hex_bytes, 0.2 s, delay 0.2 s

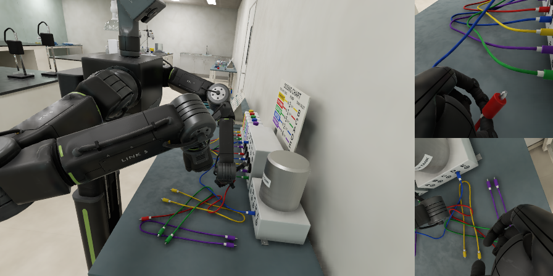R 0 265 499, -19 32 93, 40 89 -22, 11, tips 14 23 90, 15 56 92, 5 36 63, -9 34 55, -18 33 50. L 156 585 793, 50 85 17, 51 -13 -85, 0, tips 15 -31 90, 18 -42 91, 6 -38 52, -9 -36 47, -18 -35 43. Base. Camera 628, 4 41 91, 100 -9 0

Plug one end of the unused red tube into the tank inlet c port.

81C8187F9800800800DCF80080080080080080080080080080080080080080080080C80B8188047F9802FF58008008008008008008008008008008008008008008007F7800800
